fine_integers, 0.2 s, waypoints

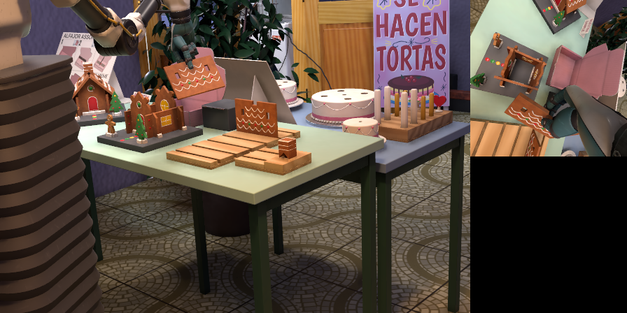R 561 -277 216, -32 -46 -83, 64 53 -55, 2, tips 15 37 124, 24 53 126, 7 54 125, -9 40 59, -21 38 54. Base. Camera -1359 -1033 536, 91 30 -29, 29 -95 -7
56128,-27723,21624,-11764,-26497,8750,182,1508,3694,12386,2379,5344,12551,679,5407,12513,-937,4019,5908,-2055,3844,5404,0,0,0

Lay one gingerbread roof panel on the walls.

54293,-23745,19586,-9461,-26852,9602,0,1910,6790,10795,1973,3650,11752,524,3972,11672,-949,4032,5869,-2005,3834,5421,-4,-14,0
